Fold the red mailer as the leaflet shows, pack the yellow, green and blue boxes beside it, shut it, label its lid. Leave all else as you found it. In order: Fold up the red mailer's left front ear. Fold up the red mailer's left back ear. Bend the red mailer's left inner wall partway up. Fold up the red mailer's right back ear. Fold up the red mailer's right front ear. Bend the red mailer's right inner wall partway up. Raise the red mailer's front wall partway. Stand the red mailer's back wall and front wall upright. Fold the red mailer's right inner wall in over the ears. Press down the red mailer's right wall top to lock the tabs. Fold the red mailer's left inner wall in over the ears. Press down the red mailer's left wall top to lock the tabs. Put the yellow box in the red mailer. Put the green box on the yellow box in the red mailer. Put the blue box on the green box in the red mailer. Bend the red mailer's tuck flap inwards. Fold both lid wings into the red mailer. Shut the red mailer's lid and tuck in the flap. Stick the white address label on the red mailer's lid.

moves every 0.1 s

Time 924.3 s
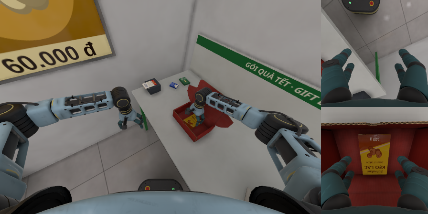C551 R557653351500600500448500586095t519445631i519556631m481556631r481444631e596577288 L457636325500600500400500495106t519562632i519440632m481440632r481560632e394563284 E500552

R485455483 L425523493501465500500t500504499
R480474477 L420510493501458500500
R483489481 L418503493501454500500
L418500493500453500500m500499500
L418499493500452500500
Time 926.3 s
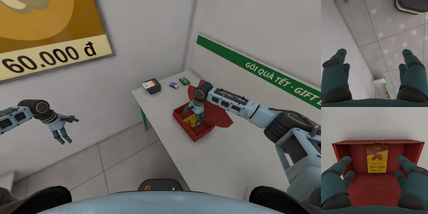C551 R551642345500600499448500586095t519445631i519556631m481556631r481444631e600574287 L369642318500600500517500402112t519566631i519434631m481434631r481566631e374555248 E500552

B501506489
B502510483
B502514477
B502517472
B502520466
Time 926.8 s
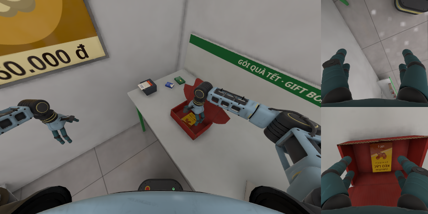C551 R551642345500600499448500586095t519445631i519556631m481556631r481444631e600574288 L369642318500600500517500402112t519566631i519434631m481434631r481566631e375555247 E500552

B503524461
B504527456
B505529451
B505532446
B505535441
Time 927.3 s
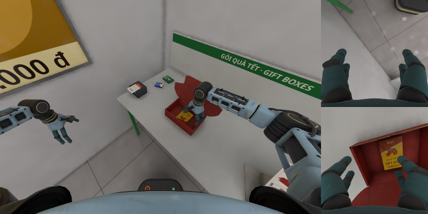C551 R551642345500600499448500586095t519445631i519556631m481556631r481444631e600574289 L369642319500600500517500402112t519566631i519434631m481434631r481566631e375555245 E500552

B506537437
B507539434
B507541430
B507544427
B508545424
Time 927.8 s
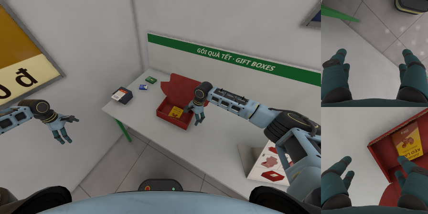C551 R551642345500600499448500586095t519445631i519556631m481556631r481444631e600574290 L369642319500600500517500402112t519566631i519434631m481434631r481566631e376555245 E500552

B508547421
B509548419
B509549417
B509550416
B509551414
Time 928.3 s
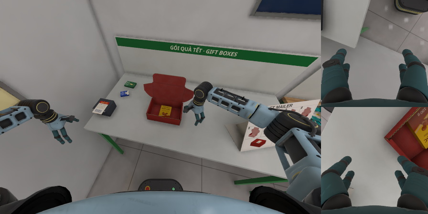C551 R551642345500600499448500586095t519445631i519556631m481556631r481444631e600574290 L369642319500600500517500402112t519566631i519434631m481434631r481566631e376555244 E500552

B510551414
B510551414
B509551414
B509550414
B509550415
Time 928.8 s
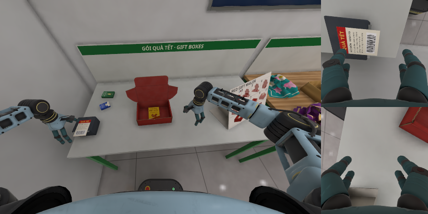C551 R551641345500600499448500586095t519445631i519556631m481556631r481444631e600574290 L369642319500600500517500402112t519566631i519434631m481434631r481566631e377555244 E500552

B509549417
B509548418
B509547420
B508546423
B507544426
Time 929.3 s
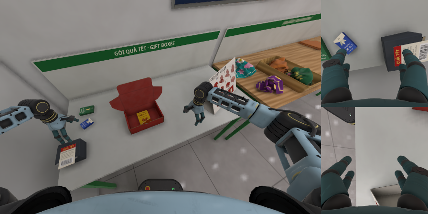C551 R551642345500600499448500586095t519445631i519556631m481556631r481444631e601574289 L369642319500600500517500402112t519566631i519434631m481434631r481566631e376555245 E500552

B507542429
B507540432
B506538436
B506536440
B505533445
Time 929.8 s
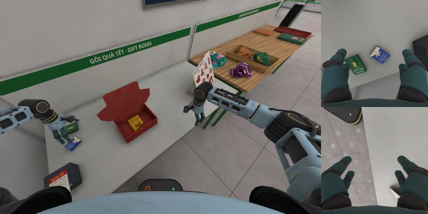C551 R551642345500600499448500586095t519445631i519556631m481556631r481444631e600574289 L369642319500600500517500402112t519566631i519434631m481434631r481566631e376555246 E500552

R501500499 B504530450
B504527454
B504524459
B503521465
B502518470
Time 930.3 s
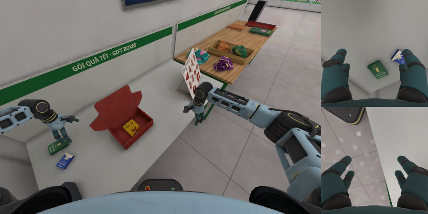C551 R551642345500600499448500586095t519445631i519556631m481556631r481444631e600574288 L370642318500600500517500402112t519566631i519434631m481434631r481566631e375555247 E500552

B502515475
B501511481
B501507487
B500504493
hold
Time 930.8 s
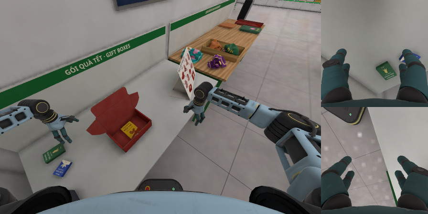C551 R551642344500600499448500586095t519445631i519556631m481556631r481444631e600574287 L370642318500600500517500402112t519566631i519434631m481434631r481566631e375555248 E500552

hold
hold
hold
hold
L489501492500494500500
L477502483500488500500
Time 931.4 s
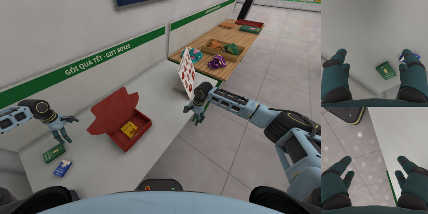C551 R551642345500600499448501586095t519445631i519556631m481556631r481444631e600574287 L369642318500600500519500402112t519566631i519434631m481434631r481566631e374555248 E500552

L461504472500481500500
L452506466500476500500
L444507462500472501500
L442507460500471501500
L446506463500472501500
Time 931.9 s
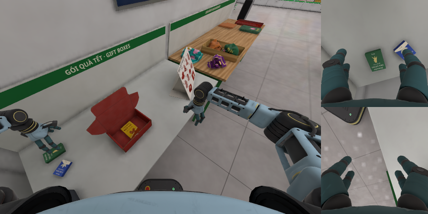C551 R551642345500600499448500586095t519445631i519556631m481556631r481444631e600574287 L349645305500600500550500414112t519566631i519434631m481434631r481566631e373553242 E500552

L453505467500476501500
L464504474500482501500
L474502481500487501500
L486501489
hold
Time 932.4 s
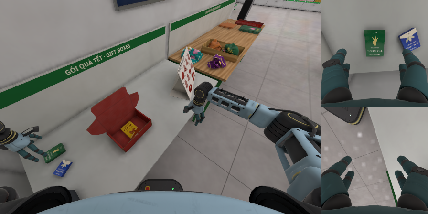C551 R551642345500600499448500586095t519445631i519556631m481556631r481444631e600574287 L334647295500600500571500430112t519566631i519434631m481434631r481566631e373553241 E500552

L499499498500499500500
hold
L501499499
hold
L502506500t500488500i500512500m500512500r500488500
L504518502t500491503i500514504m500514504r500486504
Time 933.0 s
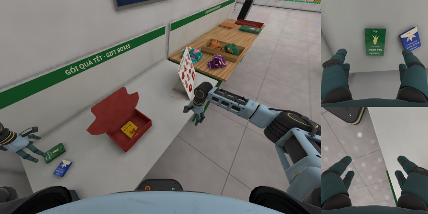C551 R551642345500600499448500586095t519445631i519556631m481556631r481444631e600574287 L333647295500600500572500430112t519566631i519434631m481434631r481566631e373553241 E500552

L506530503t500497500i500503500m500503500r500497500
L507539504501500501500t500498499i500502499m500502499r500499499
L506542503t500500498i500499498m500499498
L504542501t500498499i500501499m500502499
L503537500t500497499i500503499m500503499r500497499
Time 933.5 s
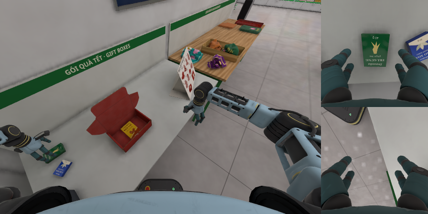C551 R551642345500600499448500586095t519445631i519556631m481556631r481444631e600574287 L335663296500600500572500430098t519557631i519443632m481443631r481557632e375562249 E500552

L502531499t500494501i500507501m500508501r500493501
L501521499t500481501i500528501m500528501r500472501
L501511499t500500501i500501500m500500499r500499500
Lt500505500i500495499m500494499
L501500499t500509499i500487498m500486498r500513498
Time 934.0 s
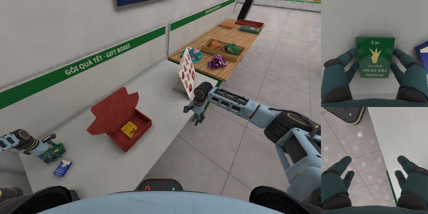C551 R551642345500600499448500586095t519445631i519556631m481556631r481444631e600574287 L336671296500600500572501430082t519551632i519453632m481453632r481548633e378568253 E500552

Lm500493499r500507499
Li500497499r500503499
hold
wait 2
L502498500
hold
